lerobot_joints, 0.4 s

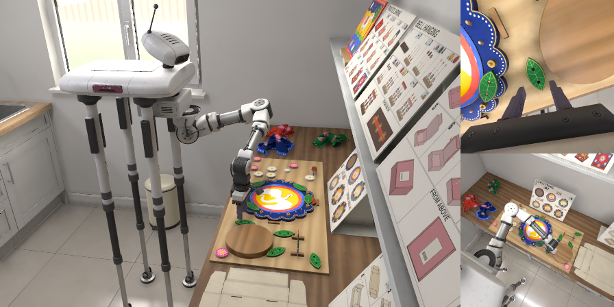R joints -15 107 103 120 -99 -70 -93, 548 -286 65, 0 0 -100, -16 -99 0, 48. Torso joints 648. Base. Camera 785 -1657 1005, -18 88 -43, 98 19 -2
{"j1.pos": -14.6, "j2.pos": 107.0, "j3.pos": 103.5, "j4.pos": 120.1, "j5.pos": -98.6, "j6.pos": -70.2, "j7.pos": -93.1, "grip.pos": 44, "t1.pos": 648.1, "forward.pos": 0.0, "left.pos": 0.0, "turn_left.pos": 0.0}

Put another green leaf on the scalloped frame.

{"j1.pos": -14.3, "j2.pos": 106.5, "j3.pos": 104.8, "j4.pos": 119.4, "j5.pos": -97.9, "j6.pos": -69.2, "j7.pos": -100.3, "grip.pos": 44, "t1.pos": 646.8, "forward.pos": -0.1, "left.pos": 0.0, "turn_left.pos": 0.0}
